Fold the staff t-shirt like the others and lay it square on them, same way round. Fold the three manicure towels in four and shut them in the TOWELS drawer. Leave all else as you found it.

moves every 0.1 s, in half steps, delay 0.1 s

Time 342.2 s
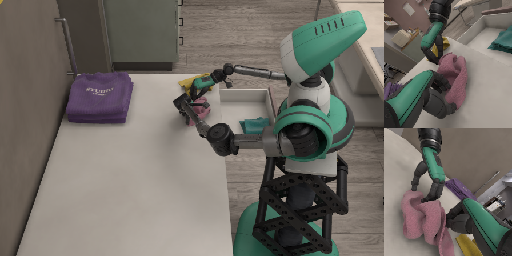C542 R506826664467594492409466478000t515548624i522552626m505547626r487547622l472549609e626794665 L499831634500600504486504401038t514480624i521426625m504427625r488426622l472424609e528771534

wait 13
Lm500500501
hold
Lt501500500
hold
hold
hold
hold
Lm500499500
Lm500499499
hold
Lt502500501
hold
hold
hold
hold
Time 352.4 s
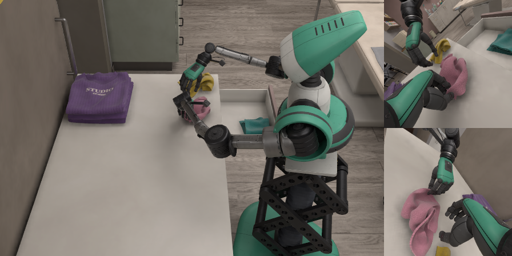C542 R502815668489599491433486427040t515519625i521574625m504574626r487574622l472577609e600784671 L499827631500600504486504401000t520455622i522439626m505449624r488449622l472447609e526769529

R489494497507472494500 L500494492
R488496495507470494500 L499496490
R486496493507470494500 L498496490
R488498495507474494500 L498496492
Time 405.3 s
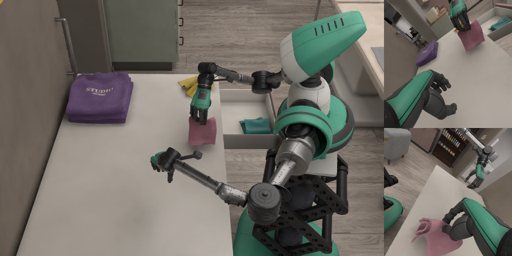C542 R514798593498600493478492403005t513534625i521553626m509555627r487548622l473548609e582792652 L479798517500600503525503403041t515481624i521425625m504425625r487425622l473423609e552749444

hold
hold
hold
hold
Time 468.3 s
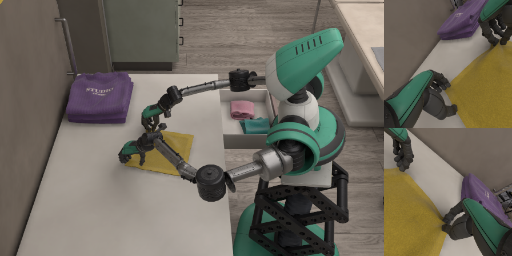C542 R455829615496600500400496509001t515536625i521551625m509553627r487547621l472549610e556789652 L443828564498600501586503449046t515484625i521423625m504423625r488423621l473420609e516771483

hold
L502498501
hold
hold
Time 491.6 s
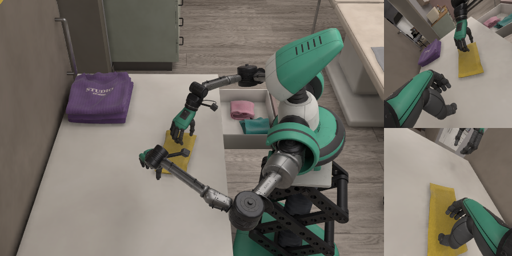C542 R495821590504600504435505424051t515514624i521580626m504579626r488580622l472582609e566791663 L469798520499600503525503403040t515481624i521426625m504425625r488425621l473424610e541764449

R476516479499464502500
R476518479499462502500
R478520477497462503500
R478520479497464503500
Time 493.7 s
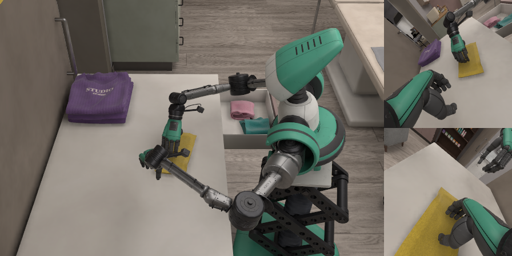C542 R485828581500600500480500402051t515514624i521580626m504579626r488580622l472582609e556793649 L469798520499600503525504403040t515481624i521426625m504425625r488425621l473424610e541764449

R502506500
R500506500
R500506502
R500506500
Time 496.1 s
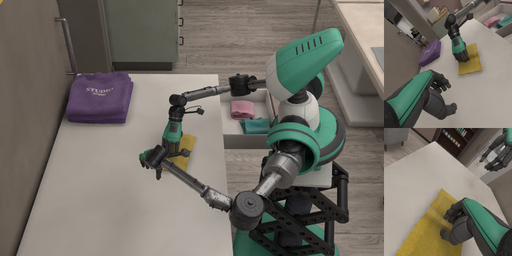C542 R485831581500600500480499402023t515525624i521563626m504562625r488561622l472564609e556794648 L469798520499600503525504403040t515481624i521426625m504425625r488425621l473424610e541764449

R500508502t500505500i500495500m500496500r500494499l500495500
Rt500506500i500495500m500496500r500494500l500495500
R500506502t500507500i500494500m500496501l500494500
Rt500502499i500493499m500496500r500495500l500494500
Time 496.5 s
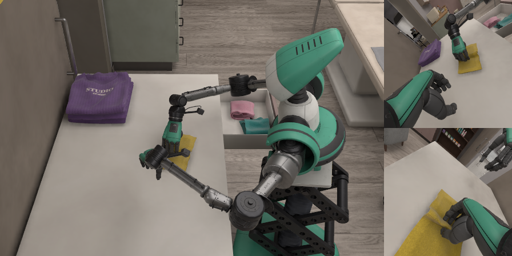C542 R485831581500600500480499402015t515527625i521558626m504557625r488554622l472558609e556794649 L469797520499600503525504403040t515481624i521426625m504425625r488425621l473424610e541764449

Ri500492499m500495500r500494499l500494500
Ri500494499m500494500l501495500
R500508502t501502500i499498499m500495500
Rm500494500
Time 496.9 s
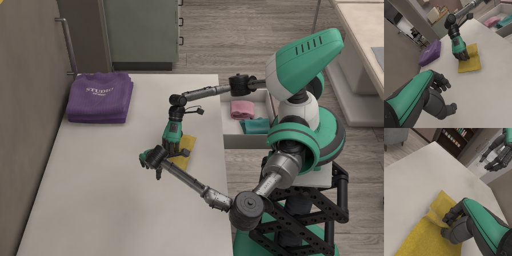C542 R485830581500600499480499402011t514527624i522553626m504552626r488548622l472550610e556794648 L469798520499600503525504403040t515481624i521426625m504425625r488425621l473424610e541764449

Rt502518495i499489496m500496497r500499500
Rt504534488i498480493m501492495
Rt506544479i498474488m501488493
Rm501488493
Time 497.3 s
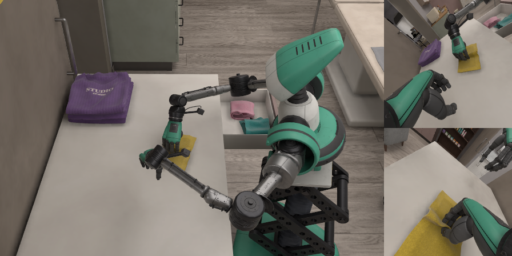C542 R485831581500600499480499402005t514530624i522551626m504551626r487547622l473549609e556794648 L469798520499600503525504403040t515481624i521426625m504425625r488425621l473424610e541764449

Rt506542479i496476487m500487493
hold
R500506502i497475487m498486493
Rt507542478m503486493
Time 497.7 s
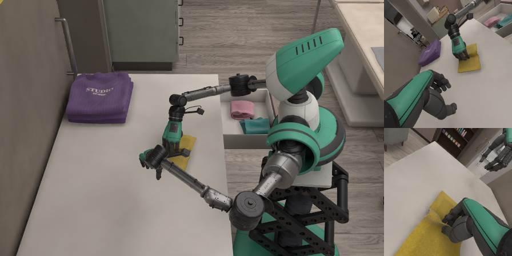C542 R485830581500600499480499402003t514532624i521551626m502550625r487548622l473549609e556794648 L469798520499600503525504403040t515481624i521426625m504425625r488425621l473424610e541764449

R500508502
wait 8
R500506502
hold
R500508502
hold
hold
hold
hold
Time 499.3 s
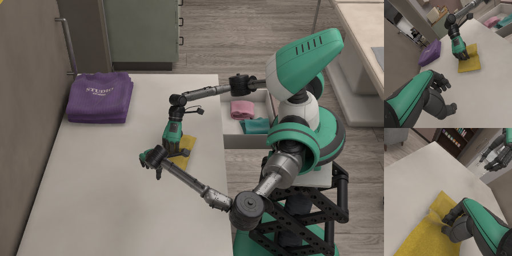C542 R485830581499600499480499402003t515532624i522551626m505550626r487548622l473549609e556794648 L469798520499600503525504403040t515481624i521426625m504425625r488425621l473424610e541764449

hold
R500498502
R502494501
R502488501m500485492
R500478500
R500472500t506543478
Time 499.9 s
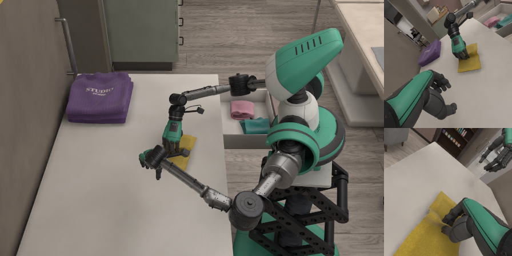C542 R485829581500600500480500402003t515532624i522551626m505550626r487548622l473549609e556793649 L468798520499600503525504403040t515481624i521426625m504425625r488425621l473424610e541764449

R502472500
R500472500
R500472500502500500500
R500478500
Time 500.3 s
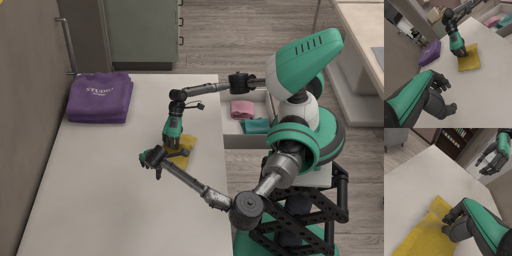C542 R485823581500600500480500402003t515532624i522551626m505550626r487547622l473549609e555791649 L469798520499600503525504403040t515481624i521426625m504425625r488425621l473424610e541764449

R500484500i496474486
hold
R500496500
hold
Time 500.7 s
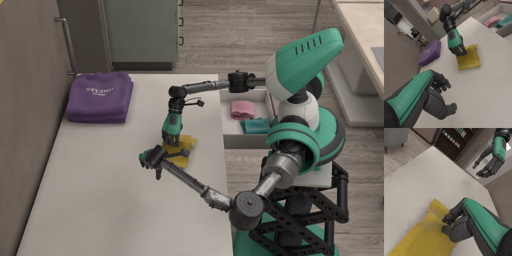C542 R485820581500600500480500402003t515532624i522551626m505550626r487547622l473549609e554789649 L469798520499600503525504403040t515481624i521426625m504425625r488425621l473424610e541764449

hold
hold
R502490500e502500493 L502488500e499502502
R502472500e508492482 L502470500e500498506
R502454500e511480472 L504454499e501490510
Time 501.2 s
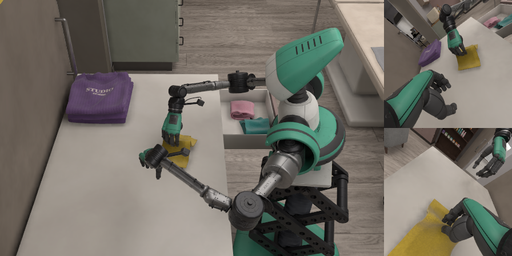C542 R485818581500600500480500402003t515532624i522551626m505550626r487547622l473549609e554790648 L469796520499600503525504403040t515481624i521426625m504425625r488425621l473424610e541764449

R504444499e511470470 L504446499e499486513
R504450499e510468473 L502450500e498488515
R500460500e510468475 L500460500e498486515
R498466499e510468475 L498466500e500486515
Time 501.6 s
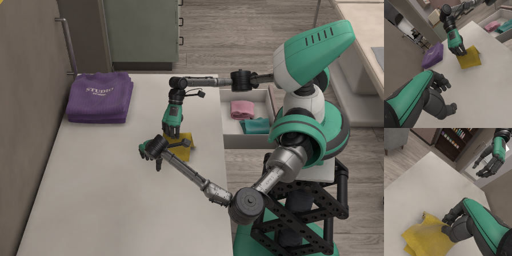C542 R485807581500600500480500402003t515532624i522551626m505550627r487547622l473549609e556784643 L469785520498600504525504403040t515481624i521426625m504425625r488425621l473424610e541762451

R500470500e511468477 L498472500e498490517
R502482500e512476476 L500484502e499500519
R500498500e508494482 L500498500500500498500e498510515
hold
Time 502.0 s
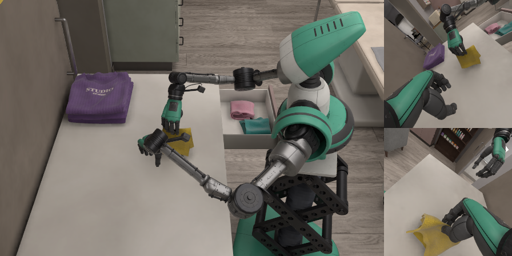C542 R485802581500600500480500402003t515532624i522551626m505550627r487547622l473549609e559777638 L469779520499600504525504403040t515481624i521426625m504425625r488425621l473424610e541760455

hold
R498494500500500500500
hold
hold
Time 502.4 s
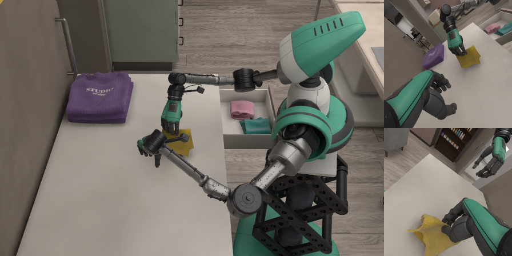C542 R485803581500600500480500402003t515532624i522551626m505550627r487547622l473549609e559778636 L468780520500600503525503403040t515481624i521426625m504425625r488425621l473424610e540761456

R502498500
hold
hold
hold
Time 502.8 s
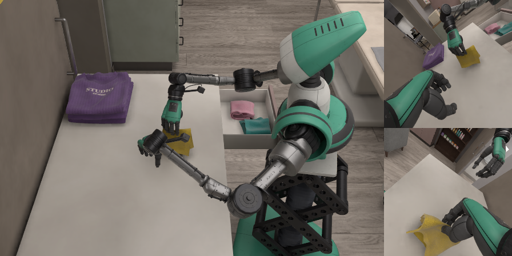C542 R485802581500600500480500402003t515532624i522551626m505550627r487547622l473549609e559778636 L469780520499600503525503403040t515481624i521426625m504425625r488425621l473424610e540761456

hold
hold
hold
hold
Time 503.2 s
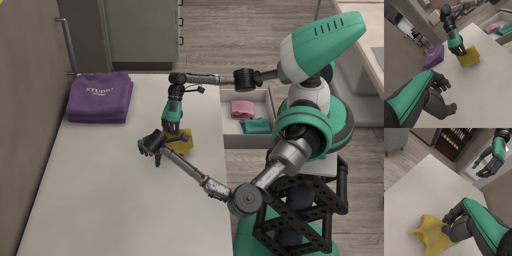C542 R485802581500600500480500402003t515532624i522551626m505550627r487547622l473549609e559778636 L469780520499600503525503403040t515481624i521426625m504425625r488425621l473424610e540761456

hold
hold
hold
hold
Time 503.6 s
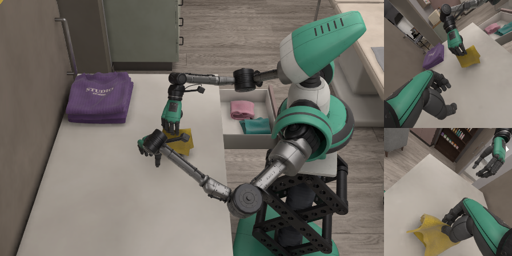C542 R485802581500600500480500402003t515532624i522551626m505550627r487547622l473549609e559778636 L469780520499600503525503403040t515481624i521426625m504425625r488425621l473424610e540761456

hold
hold
hold
hold
hold
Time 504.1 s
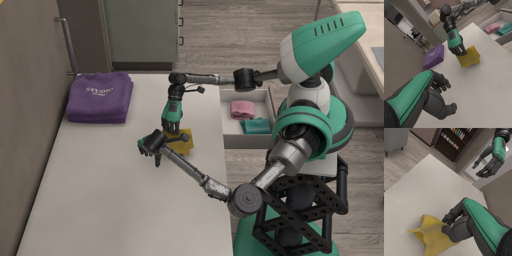C542 R485802581500600500480500402003t515532624i522551626m505550627r487547622l473549609e559778637 L469780520499600503525503403040t515481624i521426625m504425625r488425621l473424610e540761456

hold
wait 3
R512492507
R522482515498500500500
R537476524
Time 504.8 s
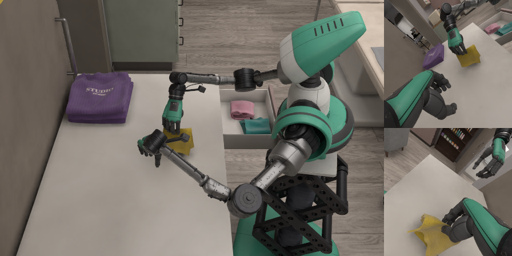C542 R487801582500600500480500402003t515532624i522551626m505550627r487547622l473549609e559778637 L469780520499600503525503403040t515481624i521426625m504425625r488425621l473424610e540761456

R547474529496500499500
R552482532496498499500
R554492534496498499500
R555498536494498500500
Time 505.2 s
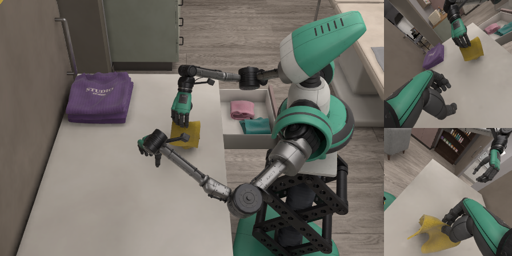C542 R496797588499600498481497402003t515533624i522551626m505550627r487547622l473549609e565782645 L469780520499600503525503403040t515481624i521426625m504425625r488425621l473424610e540761456

R555500537494496500500
R555500537494496500500
R555500537494498500500
R556500539494498500500
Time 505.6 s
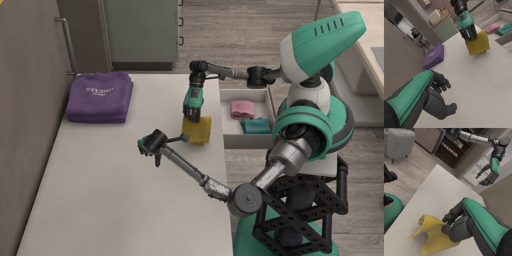C542 R508797596499600493483493402003t515533624i522551626m505550627r487547622l473549609e576786653 L469780520499600503525503403040t515481624i521426625m504425625r488425621l473424610e540761456

R557500539496496499500
R557500539496496499500
R557500539494496500500
R557500537494496500500
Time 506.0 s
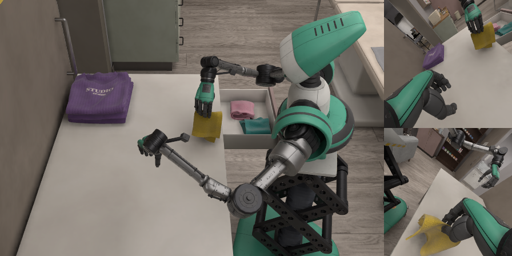C542 R521797604498599489485489402003t515533624i522552626m505550627r487547622l473549609e588789661 L469780520499600503525503403040t515481624i521426625m504425625r488425621l473424610e540761456

R557500537496498499500
R556500535496498499500
R556500535494496500500
R558500533494496500500
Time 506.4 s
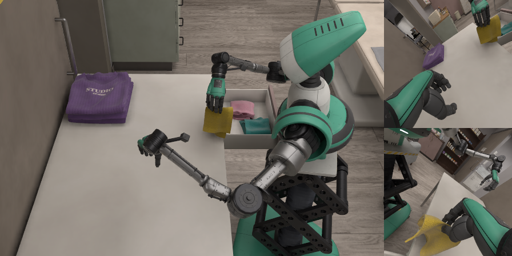C542 R533797611498599485487485402003t515533624i522552626m505550627r487547622l473549609e602789668 L469780520499600503525503403040t515481624i521426625m504425625r488425621l473424610e540761456

R557500531494496500500
R559504528492496500500
R560510526490496501500
R562516523490498501500
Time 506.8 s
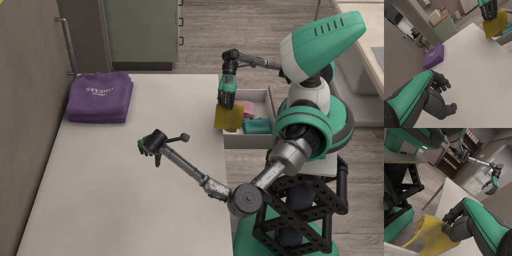C542 R546798617498598480490479403003t515533624i522552626m505550627r487547622l473549609e617787672 L469780520499600503525503403040t515481624i521426625m504425625r488425621l473424610e540761456

R563522521489498499500
R563528521489496499500
R563532521489496499500
R561534520489496499500
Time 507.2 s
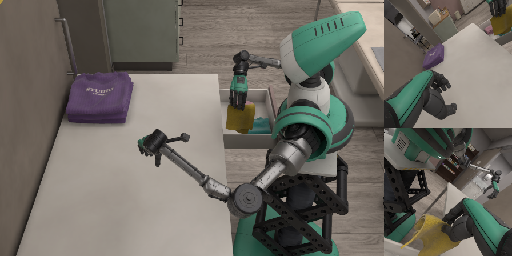C542 R559803621498596472492472404003t515534624i522552626m505551627r487547622l473549609e635786671 L469780520499600503525503403040t515481624i521426625m504425625r488425621l473424610e540761456

R559536520490496501500
R554538523490496501500
R548540525489496499500
R542542526489496499500
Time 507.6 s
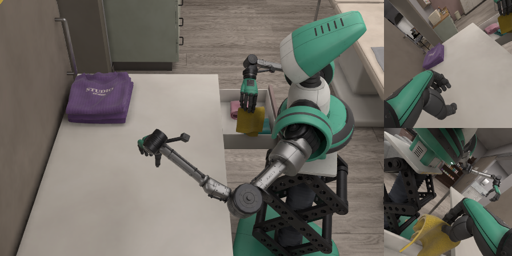C542 R570810625498593464495464407003t515534624i522553626m505551628r487547622l473549609e649788663 L469780520499600503525503403040t515481624i521426625m504425625r488425621l473424610e540761456

R538546527489496499500
R537550530489494499500
R532550529491494498500
R525544525494496500500
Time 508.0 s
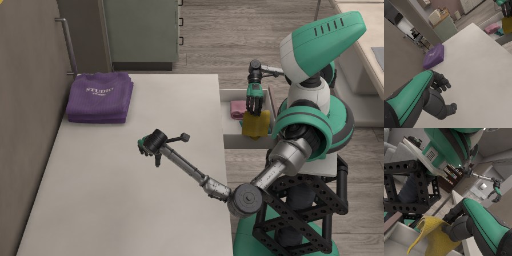C542 R578820631499590456498456410003t515535624i522553627m505551628r487547622l473549609e656789657 L469780520499600503525503403040t515481624i521426625m504425625r488425621l473424610e540761456

R517532518496498499500e505494503
R509518510e502490508
Re500494506
R500500500500500500500
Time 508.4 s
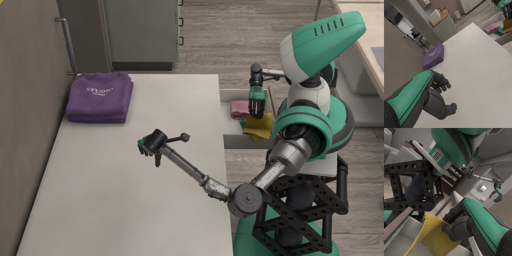C542 R581825635500588453499453412003t515535624i522553627m505551628r487547622l473549609e657788657 L469780520499600503525503403040t515481624i521426625m504425625r488425621l473424610e540761456

hold
hold
hold
hold
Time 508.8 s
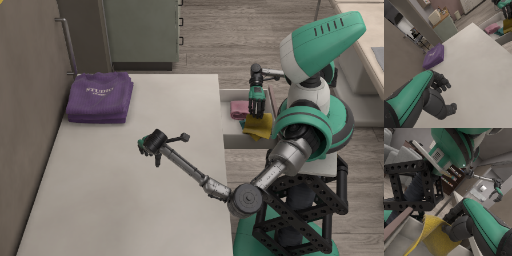C542 R581825635500588453499453412003t515535624i522553627m505551628r487547622l473549609e657788657 L469780520499600503525503403040t515481624i521426625m504425625r488425621l473424610e540761456

hold
hold
hold
hold
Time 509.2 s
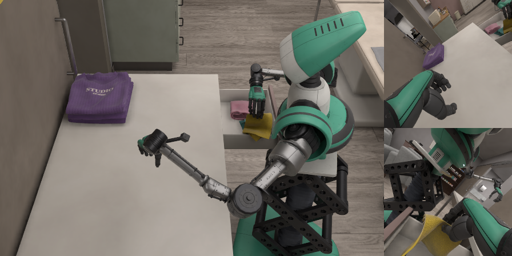C542 R581825635500588453499453412003t515535624i522553627m505551628r487547622l473549609e657788657 L469780520499600503525503403040t515481624i521426625m504425625r488425621l473424610e540761456

hold
hold
hold
hold
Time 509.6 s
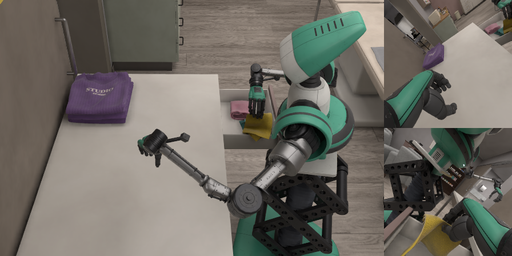C542 R581825635500588453499453412003t515535624i522553627m505551628r487547622l473549609e657788657 L469780520499600503525503403040t515481624i521426625m504425625r488425621l473424610e540761456

hold
hold
R499508494496500501500
R498516490494500501500
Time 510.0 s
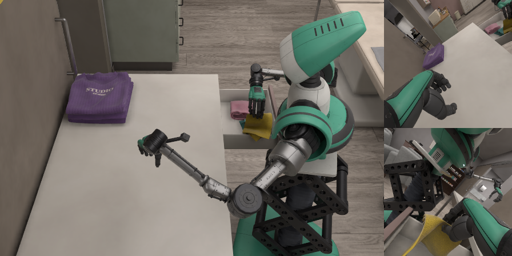C542 R581826635500588453499453412003t515535624i522553627m505551628r487547622l473549609e657788657 L469780520499600503525503403040t515481624i521426625m504425625r488425621l473424610e540761456

R498526490492500502500
R499534494492500502500
R500538502494498500500
R501536512496498499500
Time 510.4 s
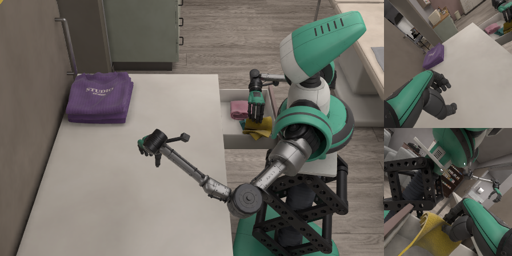C542 R581832633499586448499448414002t516535624i522553627m505552628r487547622l473549609e656790656 L469780520499600503525503403040t515481624i521426625m504425625r488425621l473424610e540761456

R502530522
R501524527
R502518531e489488521
R501514535500500500500e488476532
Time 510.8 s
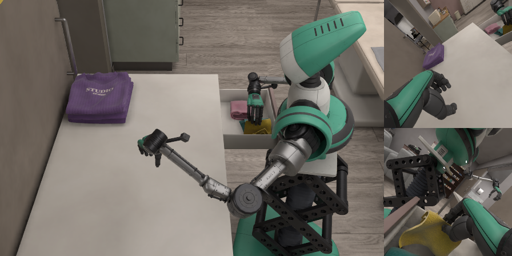C542 R581838638500585447500447415002t516535624i522553627m505552628r487547622l473549609e653792657 L469780520499600503525503403040t515481624i521426625m504425625r488425621l473424610e540761456

R500512539e486482526
R500512541e486494516
R502514539e485498512
R501512537e485488520
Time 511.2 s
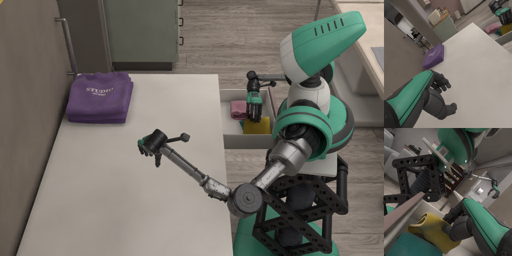C542 R581841646500585447499447415002t516535624i522553627m505552628r487547622l473549609e650789662 L469780520499600503525503403040t515481624i521426625m504425625r488425621l473424610e540761456

R501512537e484480525
R501514537502500500500e483486521
R501514537
R501514535502500500500
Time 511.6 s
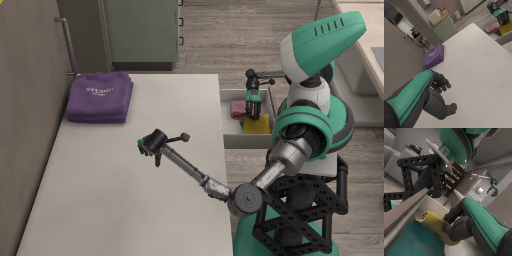C542 R581844654500585447499447415002t516535624i522553627m505552628r487547622l473549609e646786666 L469780520499600503525503403040t515481624i521426625m504425625r488425621l473424610e540761456

R501514535502498501500e481492515
R501514537504498501500e479482522
R499512537e480486518
R501512535504500499500
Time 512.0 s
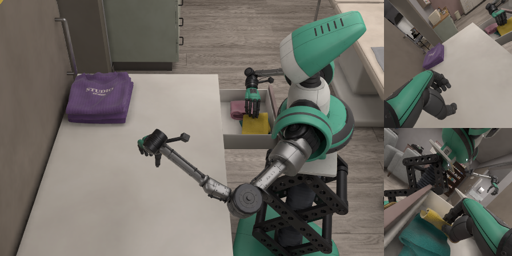C542 R581847662500586449500449414002t516535624i522553627m505552628r487547622l473549609e642785669 L469780520499600503525503403040t515481624i521426625m504425625r488425621l473424610e540761456

R501510529504500499500
R501506520504500501500
R501504510
R501502504502500500500
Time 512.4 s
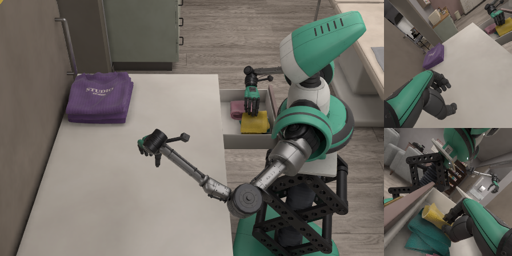C542 R581849668499587451500451413002t516535624i522553627m505552628r487547622l473549609e639784671 L469780520499600503525503403040t515481624i521426625m504425625r488425621l473424610e540761456

R500500500
hold
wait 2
R500500502502500500500t504536482i496475488m500487492r500502500l499502500
R501500504504500499500t502517493i499496498m499502498r500508500l497512501
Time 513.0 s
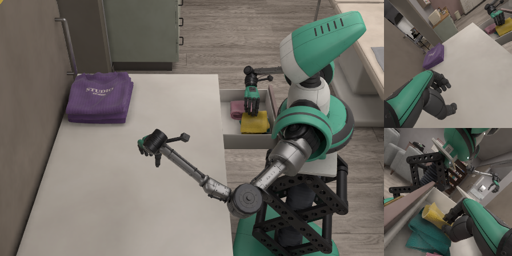C542 R581849668499588452500452412003t516535624i522553627m505552628r487547622l473549609e638784671 L469780520499600503525503403040t515481624i521426625m504425625r488425621l473424610e540761456

R502498508508500500500t500493500i499515500m500514499r498526502l498520501
R500498508513500501500t500484501i499519500m502521498r499528501l501524500
R500498508513500501500t500480501i499520499m502519498r501518499l502517499
R500498508512500499500t500487500i499511498m501511498l501508499
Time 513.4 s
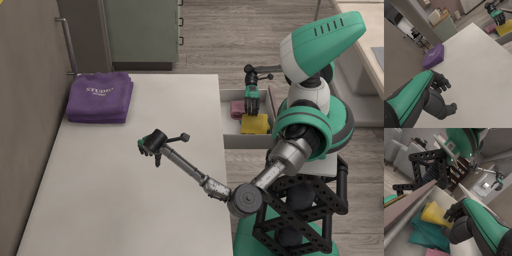C542 R581849670499591458500458409027t515526624i521569627m503568626r486573623l471572610e640783672 L469780520499600503525503403040t515481624i521426625m504425625r488425621l473424610e540761456

R500498508512500499500t500496500i500503499m500503500r501500499l501503499
R502498508513500501500t500501500
R502498508513500501500
R500498506512500499500i500499500
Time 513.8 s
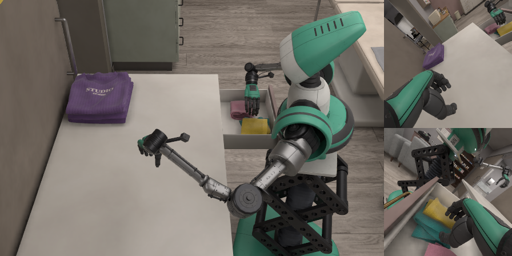C542 R581849671500594466500466406041t515519624i521575626m504574625r488575622l473577609e642780673 L469780520499600503525503403040t515481624i521426625m504425625r488425621l473424610e540761456

R500498506514500498500
R500496506515500500500
R501494506513500501500
R501496506513502501500
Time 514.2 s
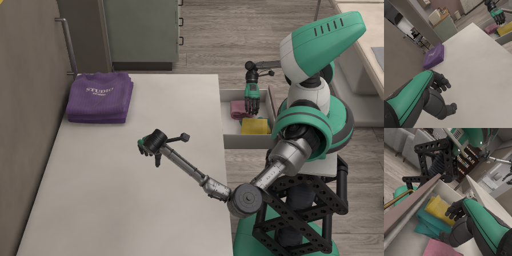C542 R581849673500597476500476403040t515519624i521574626m504574626r488575622l473577609e644777673 L469780520499600503525503403040t515481624i521426625m504425625r488425621l473424610e540761456

R501496504510500499500
R501496504506500500500
hold
R500500500
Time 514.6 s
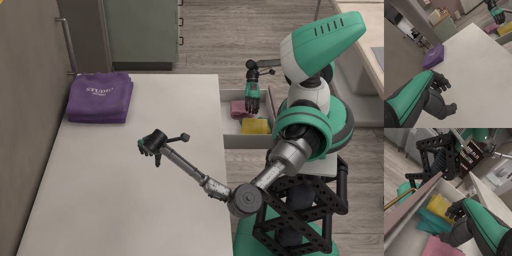C542 R581848674500598482499482402040t515519624i521574626m504574626r488575622l473577609e646775674 L469780520499600503525503403040t515481624i521426625m504425625r488425621l473424610e540761456

hold
hold
R500486502504502499500
R501470504508506498500
R501452504510510499500
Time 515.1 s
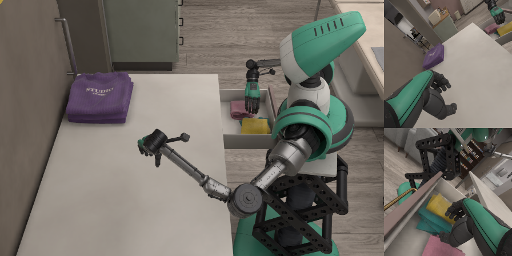C542 R581847674500599483499483401040t515519624i521574626m504574626r488575622l473577609e647774674 L469780520499600503525503403040t515481624i521426625m504425625r488425621l473424610e540761456

R500442502512514499500
R500440500512520497500
R500444500510528498500
R501446498510532498500
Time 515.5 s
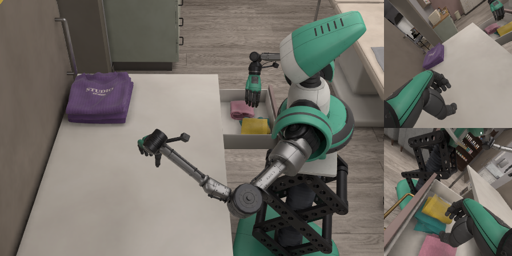C542 R581836675500600491488491401040t515519624i521574626m504574626r488575622l473577609e654771671 L469780520499600503525503403040t515481624i521426625m504425625r488425621l473424610e540761456

R501448498509532496500
R501450498509532496500e531496477
R501454496510532498500
R500462494508526498500
